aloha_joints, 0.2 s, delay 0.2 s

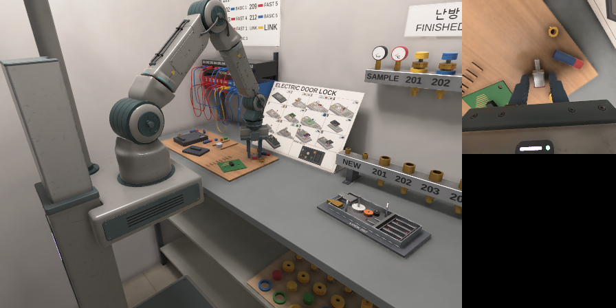R joints -8 43 -3 110 5 27 -51, 539 44 28, 0 0 -100, 78 -62 0, 32. Torso joints 544. Base. Camera -220 -750 511, 57 72 -40, 77 -64 -5
[-0.140, 0.756, -0.061, 1.912, 0.094, 0.480, -0.885, 0.30, 0.544, 0.000, 0.000, 0.000]

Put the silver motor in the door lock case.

[-0.138, 0.748, -0.061, 1.912, 0.092, 0.488, -0.886, 0.12, 0.544, 0.000, 0.000, 0.000]
